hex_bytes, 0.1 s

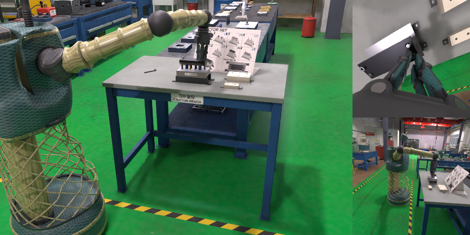R 135 550 1998, -6 100 -3, 47 0 -88, 12. Base. Camera 706, -1 42 91, 100 3 0

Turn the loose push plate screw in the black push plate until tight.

80682680B7D67FD55AFFF800800800
